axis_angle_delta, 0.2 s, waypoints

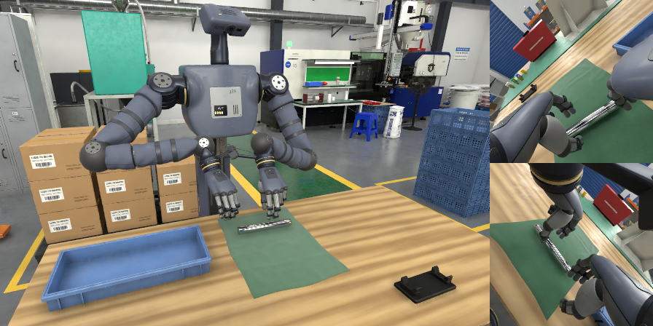R 383 -94 878, -1 0 -100, 96 29 -1, 43, tips 15 18 124, 21 76 125, 4 76 125, -12 77 122, -28 79 109. L 441 23 883, 1 0 -100, -100 9 -1, 44, tips 15 -17 124, 23 -76 125, 6 -76 125, -10 -40 66, -21 -39 59. Base. Camera 1129 -337 1310, -87 36 -33, 38 93 0

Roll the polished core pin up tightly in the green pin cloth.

right position: -0.5 1.8 -0.7; rotation: -0.06 0.08 1.00 0.5; gripper: 4.4; thumb: 0.0 0.0 0.0; index: 0.0 0.0 0.0; middle: 0.0 0.0 0.0; ring: 0.0 0.0 0.0; little: 0.0 0.0 0.0
left position: -0.7 0.9 0.6; rotation: 0.55 0.82 -0.16 0.1; gripper: 4.4; thumb: 0.0 0.0 0.0; index: 0.0 0.0 0.0; middle: 0.0 0.0 0.0; ring: 0.0 0.0 0.0; little: 0.0 0.0 0.1
base: 0.0 0.0 0.0
